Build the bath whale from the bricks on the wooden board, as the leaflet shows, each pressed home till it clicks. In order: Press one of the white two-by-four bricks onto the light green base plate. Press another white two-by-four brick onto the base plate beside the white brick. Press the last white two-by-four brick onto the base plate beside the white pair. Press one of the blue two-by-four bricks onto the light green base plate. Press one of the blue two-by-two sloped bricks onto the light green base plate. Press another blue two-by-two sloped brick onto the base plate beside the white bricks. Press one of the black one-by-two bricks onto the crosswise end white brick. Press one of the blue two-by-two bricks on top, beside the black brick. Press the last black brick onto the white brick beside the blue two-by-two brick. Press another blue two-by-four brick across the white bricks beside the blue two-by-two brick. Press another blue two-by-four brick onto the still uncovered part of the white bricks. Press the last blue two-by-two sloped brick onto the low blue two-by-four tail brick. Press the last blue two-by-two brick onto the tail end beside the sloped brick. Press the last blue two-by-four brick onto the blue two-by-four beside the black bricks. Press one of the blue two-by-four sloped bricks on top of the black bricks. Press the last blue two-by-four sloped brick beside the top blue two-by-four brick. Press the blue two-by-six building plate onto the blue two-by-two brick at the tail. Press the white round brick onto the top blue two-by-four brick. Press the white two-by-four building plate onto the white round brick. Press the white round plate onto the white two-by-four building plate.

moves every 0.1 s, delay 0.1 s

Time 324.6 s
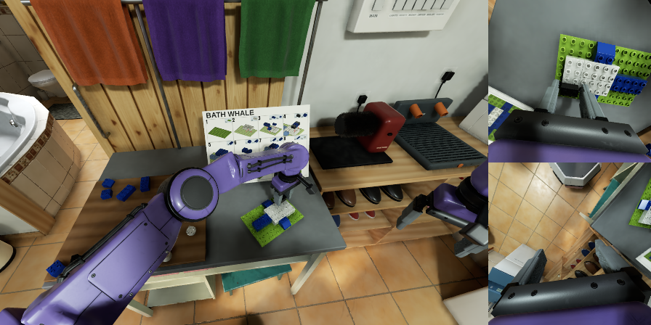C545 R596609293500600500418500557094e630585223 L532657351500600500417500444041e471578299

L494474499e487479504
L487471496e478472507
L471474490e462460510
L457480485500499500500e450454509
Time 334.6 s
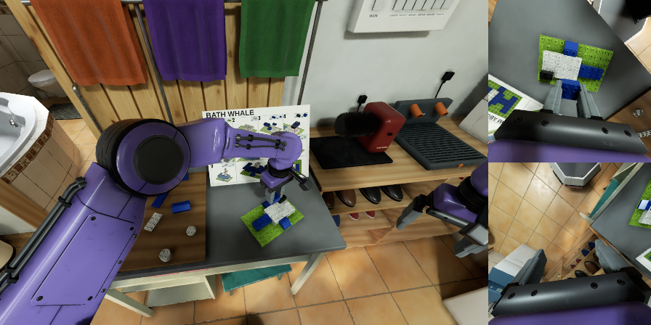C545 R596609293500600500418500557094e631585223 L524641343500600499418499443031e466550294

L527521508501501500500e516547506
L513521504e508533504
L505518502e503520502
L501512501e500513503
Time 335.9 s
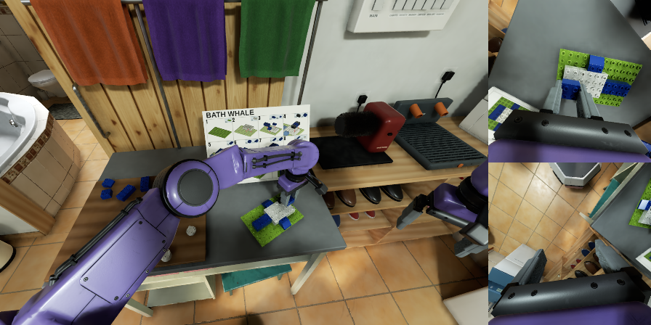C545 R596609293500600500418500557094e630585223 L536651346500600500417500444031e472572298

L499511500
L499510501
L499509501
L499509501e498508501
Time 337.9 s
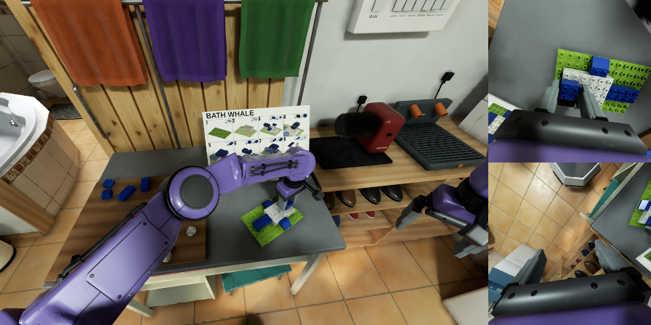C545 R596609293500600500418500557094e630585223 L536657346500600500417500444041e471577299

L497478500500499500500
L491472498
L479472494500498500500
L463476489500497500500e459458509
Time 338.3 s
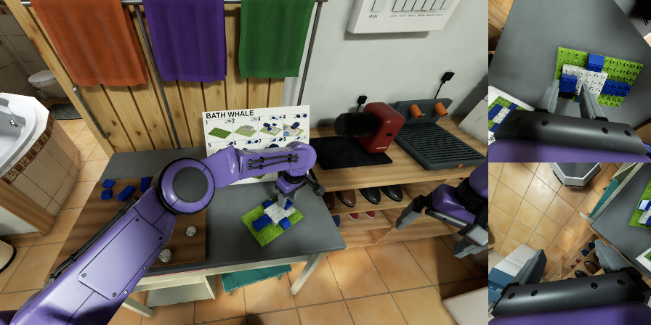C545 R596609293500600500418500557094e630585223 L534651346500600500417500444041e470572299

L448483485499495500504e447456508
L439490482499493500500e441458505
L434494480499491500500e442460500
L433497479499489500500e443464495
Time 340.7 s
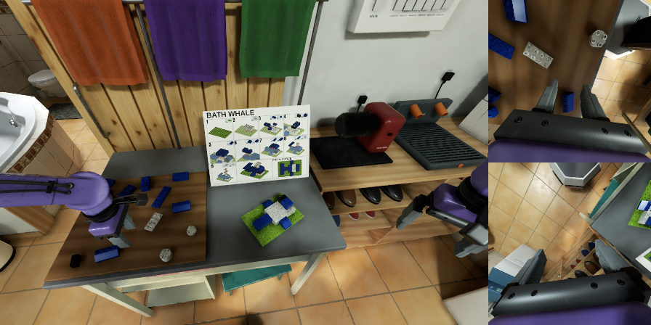C545 R596609293500600500418500557094e631585223 L410644310501600499516499401045e391528258

L430498482501488502500e522485498
L430500482500490501500e507495498
L435505482500492501500e497502501
L442511483500494501500e493507507
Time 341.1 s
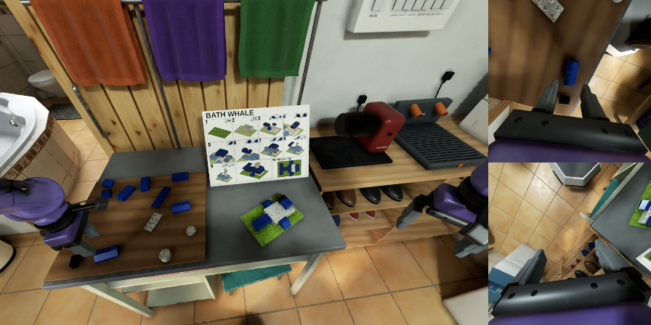C545 R596609293500600500418500557094e630585223 L387643305501600500529500404045e400521256

L457518487e492510515
L473524492e492513520
L487524496
L495519498
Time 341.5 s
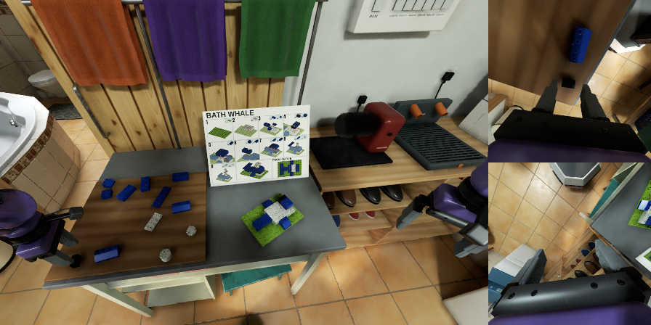C545 R596609293500600500418500557094e631585223 L373650301500600500533500406045e396525261

L498511499
hold
hold
hold
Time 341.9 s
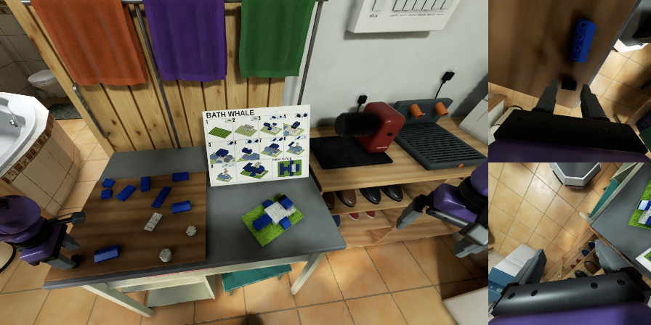C545 R596609293500600500418500557094e631585223 L373653300500600500533500406045e396526263

hold
L500505500500498500500
L500510500500497500500
L500516500
L500518501
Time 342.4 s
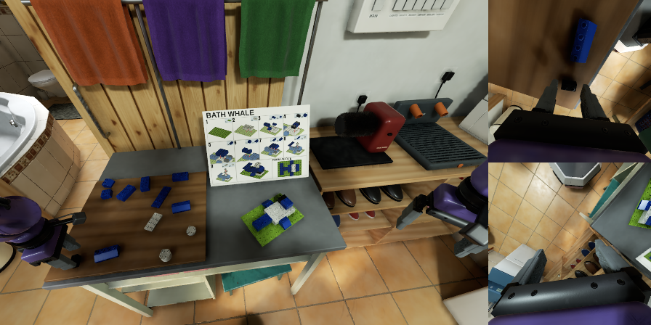C545 R596609293500600500418500557094e631585223 L373654300500600500534500406045e395527264

L500517500
L500513500
hold
hold
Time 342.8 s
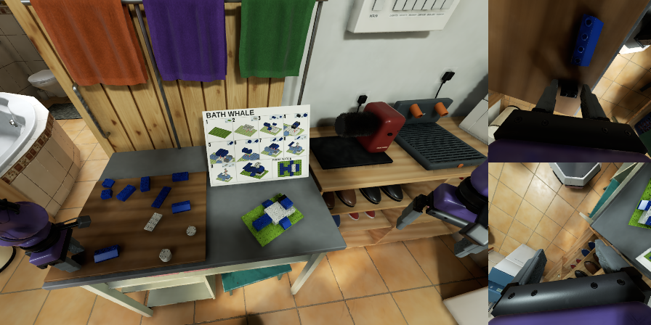C545 R596609293500600500418500557094e631585223 L373659301500600500535500406045e394530267

hold
L500500500500500500460
L500500500500500500460
L500500500500500500463
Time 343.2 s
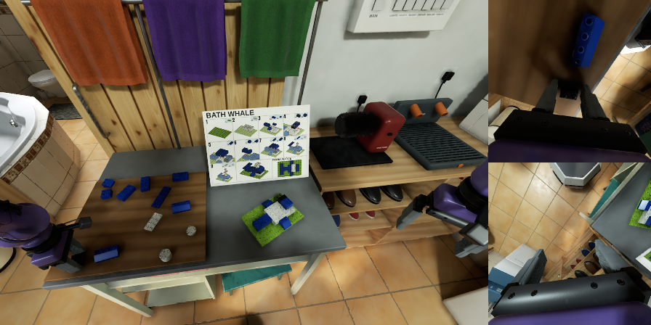C545 R596609293500600500418500557094e631585223 L373660301500600500535500406037e393531267

hold
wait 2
L500491500
L501482500
L504472501
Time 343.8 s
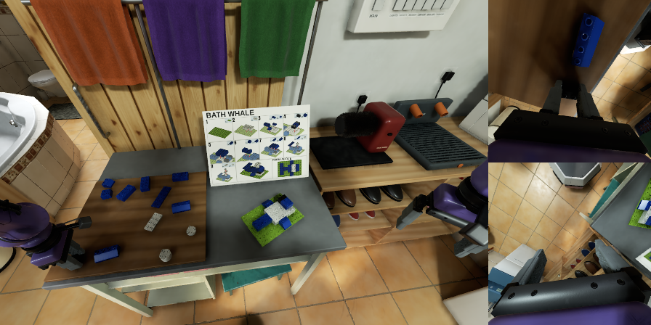C545 R596609293500600500418500557094e631585223 L373659301500600500535500406031e393531267

L511468502500501500500
L526470506500502500500
L541476510499504499500
L555484514499505499500e530484503
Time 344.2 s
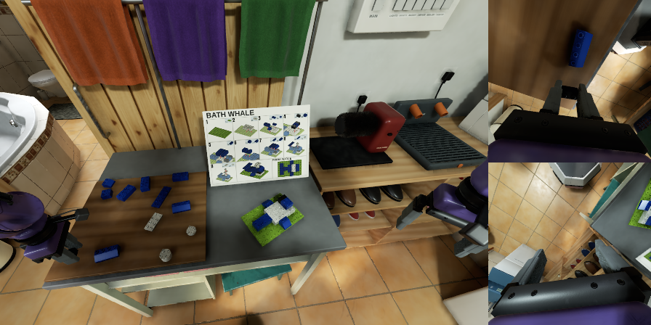C545 R596609293500600500418500557094e631585224 L377649302499600501534501406031e399524263

L563490516499507499500e531488507
L567494516500509500500e532490509
L569496516500511500500
L569497515500514499500
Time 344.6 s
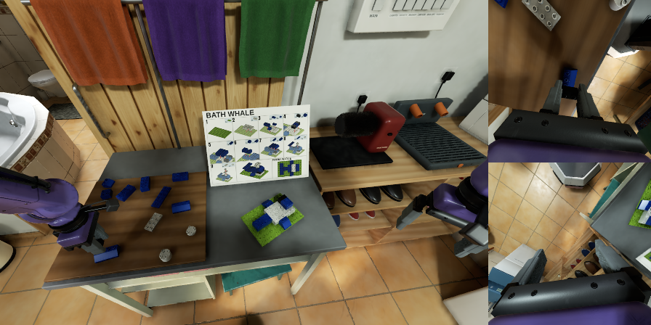C545 R596609293500600500418500557094e631585223 L400646307499600500525500403031e413519266

L569497516500515499500
L569498517501517499500
L569498517500519499500
L569497517500521499500
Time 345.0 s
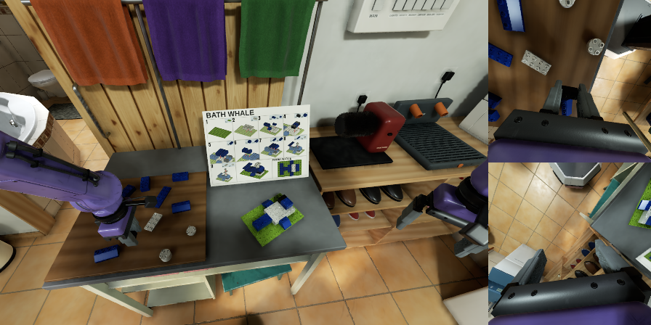C545 R596609293500600500418500557094e631585223 L422645312499600500507500400031e424518269

L569497516500522499500e524503511
L570497517501522499500
L570497517500522499500
L570497517500522498500
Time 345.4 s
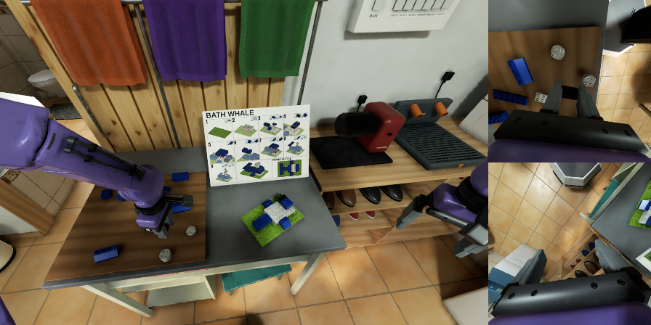C545 R596609293500600500418500557094e631585223 L442644317499600500485500401031e431518272

L570497517500522498500
L570497517500522498500
L569496517500522499500
L569496518500522499500e526514515
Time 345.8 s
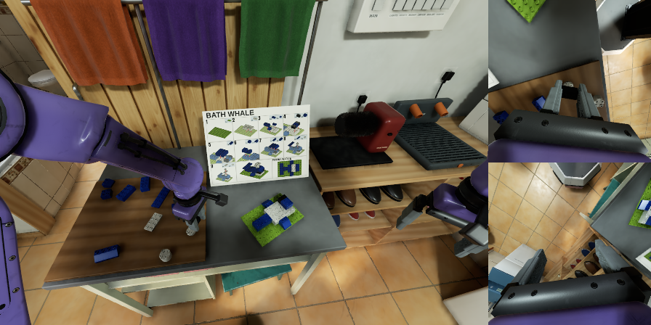C545 R596609293500600500418500557094e631585223 L464643322499600499462499408031e440521276

L569496517501522499500e526516515
L569497517501522499500e526519516
L569497517501521499500e528521516
L569497517500519499500e529524516
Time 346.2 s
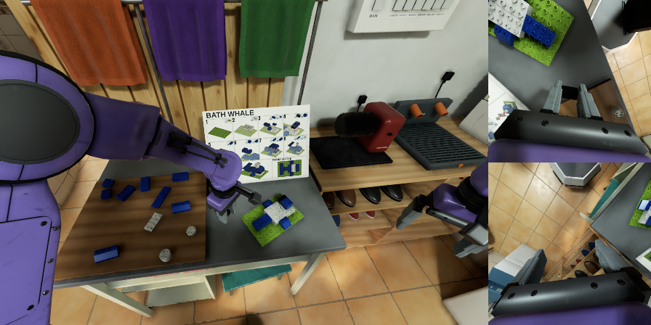C545 R596609293500600500418500557094e631585223 L489642328499600500438500422031e452527282

L569497517500517499500e530527516
L569497516500515499500e525532519
L569497516500514499500e520538524
L569497516500512499500e518545526
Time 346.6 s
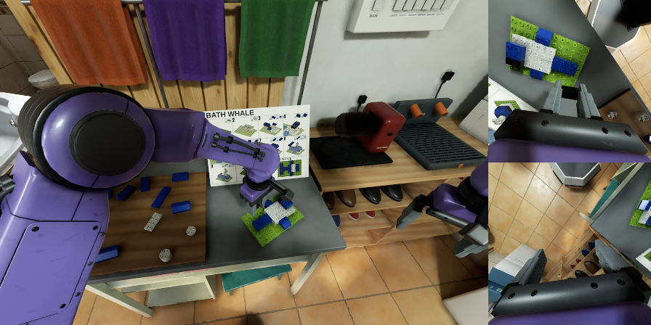C545 R596609293500600500418500557094e630585223 L509641332499600499426499433031e459534286

L567499517501510499500e520552526
L563503517501507500500e524559521
L557508515501505500500e527562515
L543516512501503500500e524557509
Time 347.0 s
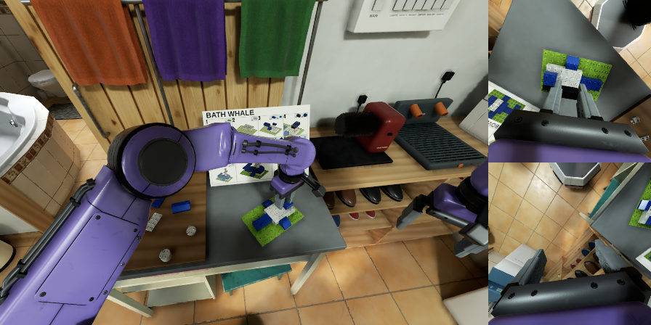C545 R596609293500600500418500557094e631585223 L531641337499600499418499442031e466550294

L528521508501502499500e517546506
L513522505e508531504
L505518502e502521504
L501512501e498512503
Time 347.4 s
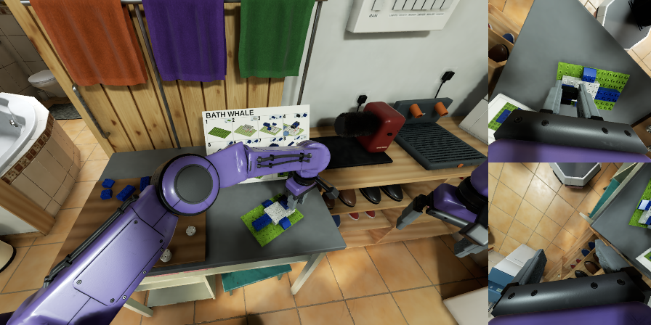C545 R596609293500600500418500557094e630585223 L541647340500600500417500444031e472567297

L500508501e498509503
hold
hold
hold
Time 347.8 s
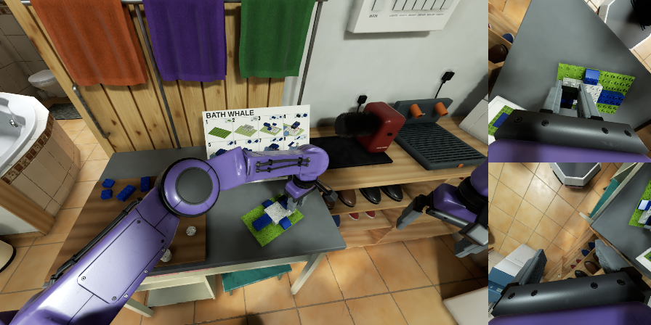C545 R596609293500600500418500557094e630585223 L541650340500600500417500444031e472571298

hold
L499503500
L499506500
L499509500
L499511500
L498511501
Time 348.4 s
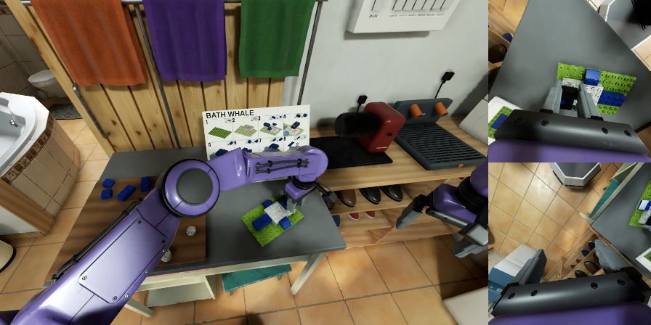C545 R596609293500600500418500557094e630585223 L541651340500600500417500444031e472572298

L498511501
L498509501
L499508500
L500505501
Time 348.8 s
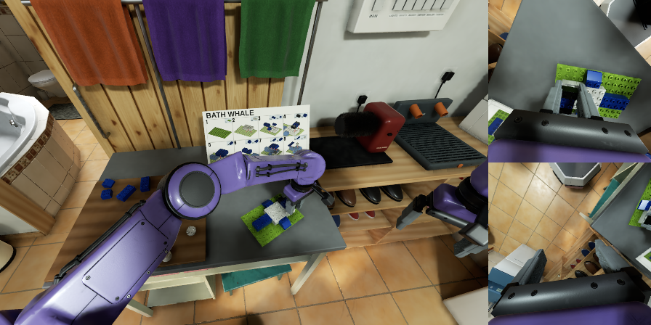C545 R596609293500600500418500557094e630585223 L540655340500600500417500444031e473573298

Le500506501
hold
Le497507503
L500505500
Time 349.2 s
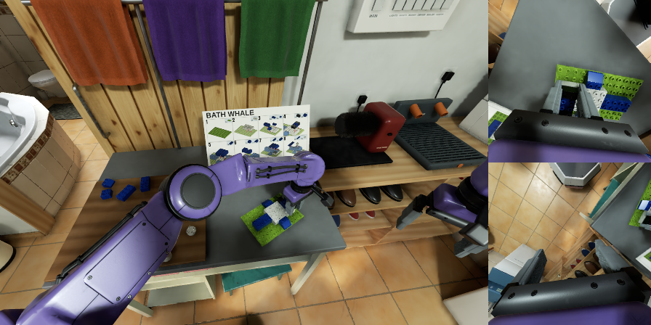C545 R596609293500600500418500557094e631585224 L540656340500600500417500444031e472575298

L500509500
L499514500
L499514500
L499508500
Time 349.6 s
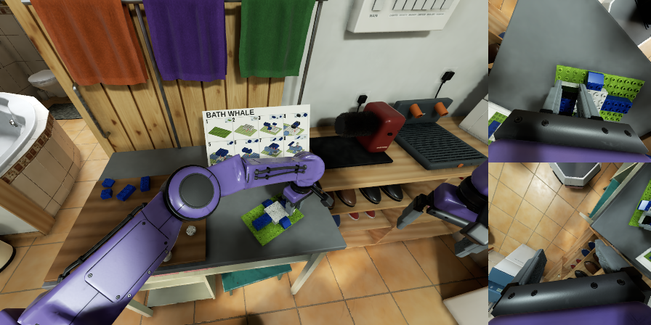C545 R596608293500600500418500557094e631585224 L541657341500600500417500444031e473576299

L500502500
L500501500
hold
hold
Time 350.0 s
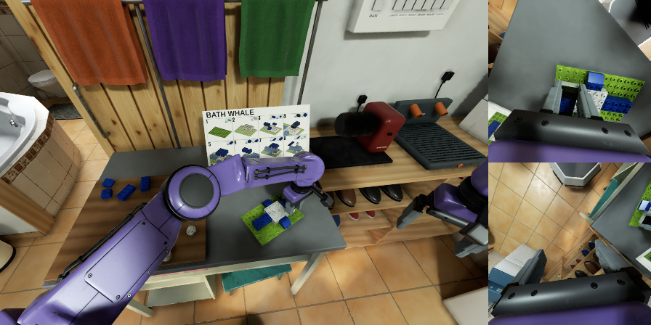C545 R596608293500600500418500557094e631585223 L540656340500600500417500444031e472576298

hold
L499500500500500500510
hold
hold
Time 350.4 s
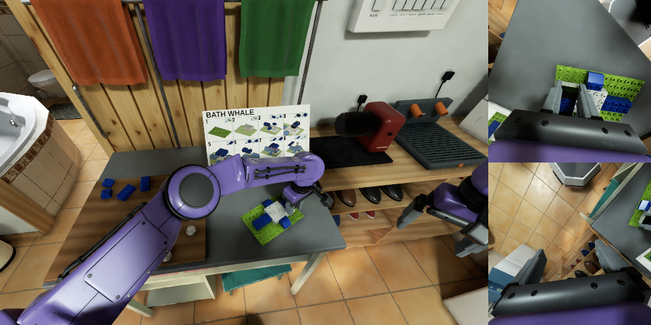C545 R596608293500600500418500557094e631585223 L540656341500600500417500444031e472575299

hold
hold
hold
hold
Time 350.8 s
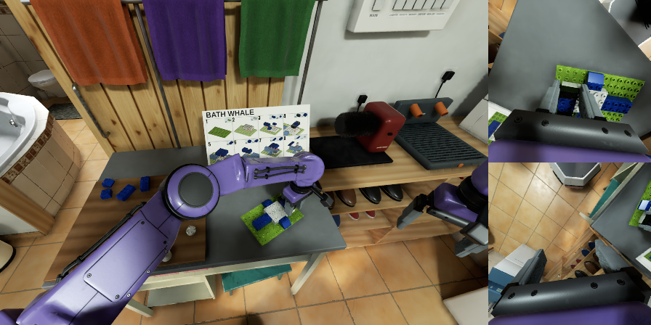C545 R596608293500600500418500557094e630585223 L540656341500600500417500444041e472575299

hold
L500495499
L500487499
L497477500500501500500
L491472502500503500500
L478472505499508500500e475478509
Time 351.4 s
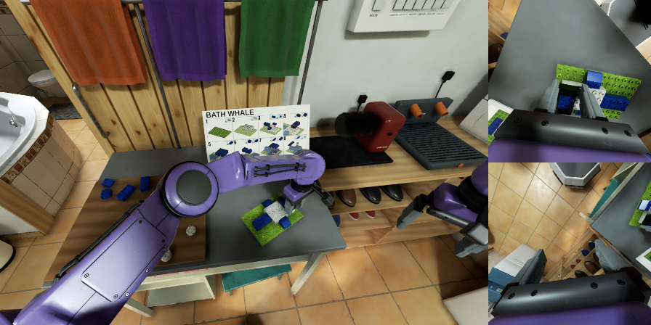C545 R596608293500600500418500557094e630585223 L540652340500600500417501444041e470571299

L462477509499515501500e461478513
L447484512499520500536e448479516
L437490514500524500500e440481515
L433495515500525500500e439486512
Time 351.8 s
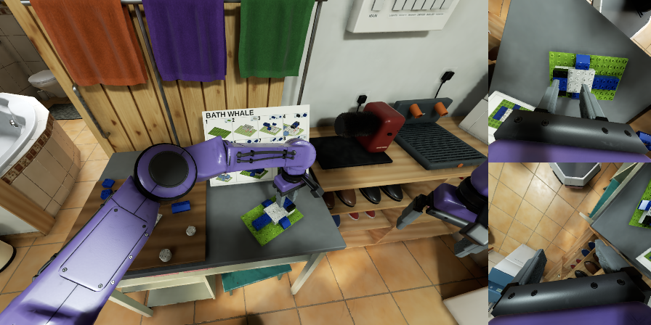C545 R596609293500600500418500557094e630585223 L530646343500600500410500456048e461566303

L432497515500526500500e439492509
L432499515499526501500e442496505
L431499515499525501500e441498501
L431500515499525501500e443503499
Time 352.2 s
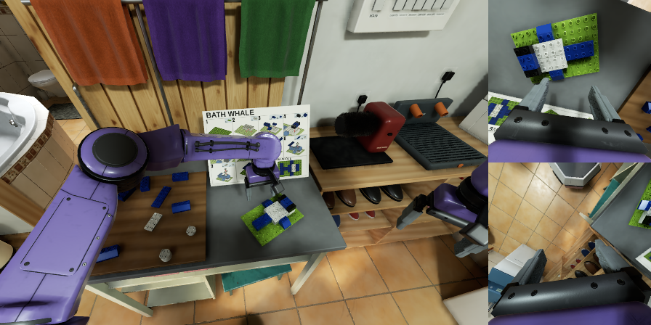C545 R596609293500600500418500557094e631585223 L509644348501600500401501483077e441562306

L431499515500525500500e444504496
L431500514500526500500e446506493
L431499514500526500500e448507490
L432499515500525501500e452509488
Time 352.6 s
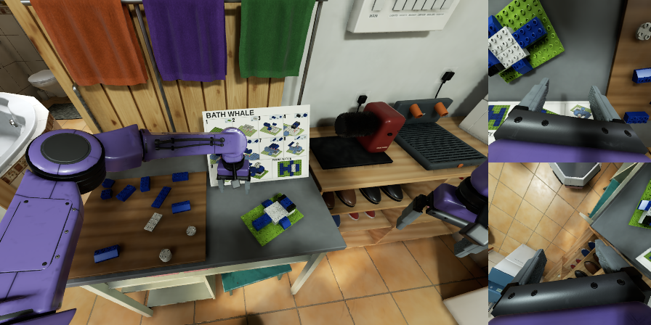C545 R596609293500600500418500557094e631585223 L486644353501600500401501512077e422563305

L432499515500525501500e456510487
L432499515500525501500e459509485
L431499515500525501500e461511484
L432499515500526500500
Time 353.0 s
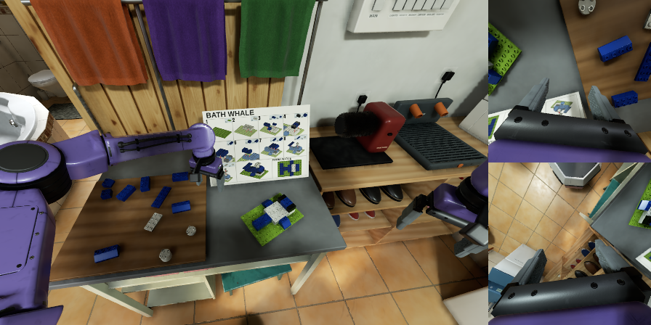C545 R596609293500600500418500557094e631585223 L461643359500600500410500543077e403567300

L432499515500526500500
L432499515500526500500
L432499515500525501500e476513486
L432499515500525501500
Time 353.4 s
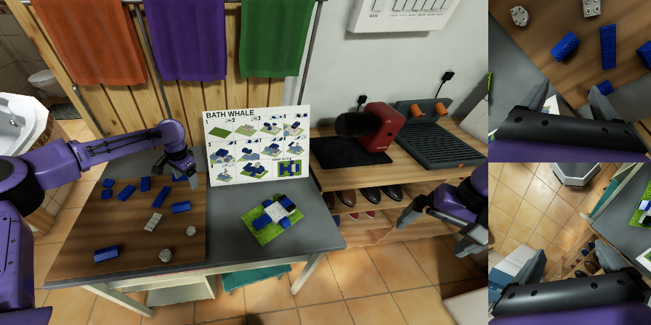C545 R596609293500600500418500557094e631585223 L442643363501600500423500564077e395569296

L432499515500525501500
L431500515500526500500
L432502515500526500500
L436506514500524500500
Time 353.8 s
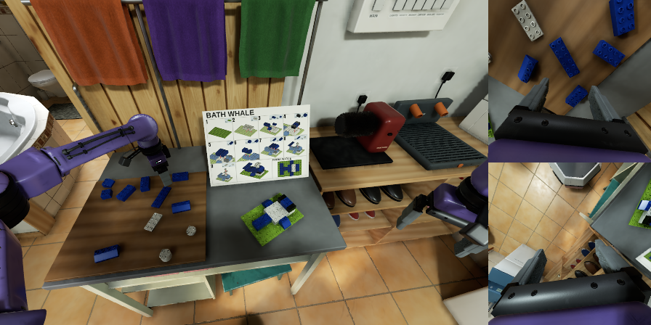C545 R596609293500600500418500557094e631585223 L420643369500600500445500583077e389573292

L443511513500521501500e498516499
L456518510500516501500e501516501
L472524506501511501500
L486524503
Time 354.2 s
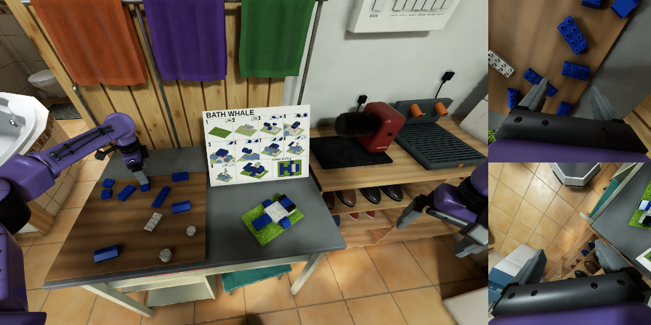C545 R596609293500600500418500557094e631585223 L399647373500600499468501595077e388579292

L496518501
L499510501
L500505500500500500500
hold
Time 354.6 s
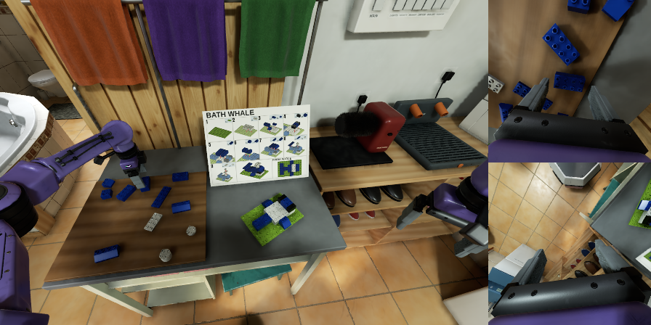C545 R596609293500600500418500557094e631585223 L397652374500600500472500596077e389581292

hold
hold
L501504500
L502509500500499500500
L502515499
